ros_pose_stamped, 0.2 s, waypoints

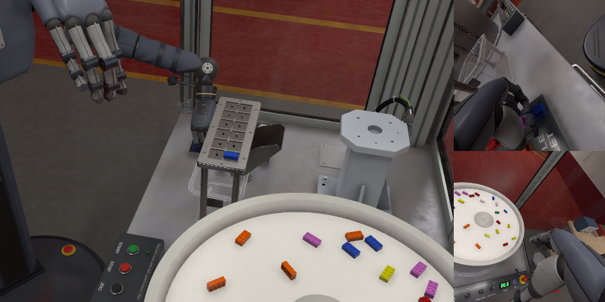R 612 -10 1378, 0 0 -100, 100 0 0, 96, tips 15 -12 123, 21 106 124, 4 106 125, -13 107 122, -28 104 102. L 214 538 745, 11 8 -99, -63 78 0, 0, tips 18 -35 105, 20 -53 105, 7 -43 66, -10 -40 59, -22 -41 53. Base. Camera 1146 -296 1721, -55 56 -62, 68 73 6
right_pose: {position: {x: 0.6117, y: -0.0104, z: 1.3778}, orientation: {x: -0.707, y: -0.707, z: 0.001, w: 0.000}}
right_gripper: {position: 0.0960}
right_thumb: {thumb_x: 0.0149, thumb_y: -0.0120, thumb_z: 0.1231}
right_index: {index_x: 0.0211, index_y: 0.1056, index_z: 0.1242}
right_middle: {middle_x: 0.0040, middle_y: 0.1063, middle_z: 0.1253}
right_ring: {ring_x: -0.0125, ring_y: 0.1067, ring_z: 0.1216}
right_little: {little_x: -0.0281, little_y: 0.1043, little_z: 0.1022}
left_pose: {position: {x: 0.2136, y: 0.5379, z: 0.7452}, orientation: {x: -0.333, y: 0.941, z: 0.021, w: 0.064}}
left_gripper: {position: 0.0000}
left_thumb: {thumb_x: 0.0180, thumb_y: -0.0351, thumb_z: 0.1046}
left_index: {index_x: 0.0196, index_y: -0.0535, index_z: 0.1049}
left_middle: {middle_x: 0.0065, middle_y: -0.0433, middle_z: 0.0658}
left_ring: {ring_x: -0.0096, ring_y: -0.0404, ring_z: 0.0589}
left_little: {little_x: -0.0217, little_y: -0.0408, little_z: 0.0533}
base: {forward: 0.0000, left: 0.0000, turn_left: 0.000}

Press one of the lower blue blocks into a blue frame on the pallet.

right_pose: {position: {x: 0.6114, y: -0.0113, z: 1.3781}, orientation: {x: -0.707, y: -0.707, z: 0.000, w: 0.000}}
left_pose: {position: {x: 0.2126, y: 0.5382, z: 0.7500}, orientation: {x: -0.332, y: 0.941, z: 0.025, w: 0.065}}
left_gripper: {position: 0.0048}
left_thumb: {thumb_x: 0.0180, thumb_y: -0.0313, thumb_z: 0.1050}
left_index: {index_x: 0.0186, index_y: -0.0605, index_z: 0.1069}
left_middle: {middle_x: 0.0065, middle_y: -0.0433, middle_z: 0.0708}
left_ring: {ring_x: -0.0096, ring_y: -0.0404, ring_z: 0.0619}
left_little: {little_x: -0.0207, little_y: -0.0388, little_z: 0.0563}
base: {forward: -0.0001, left: 0.0000, turn_left: 0.000}
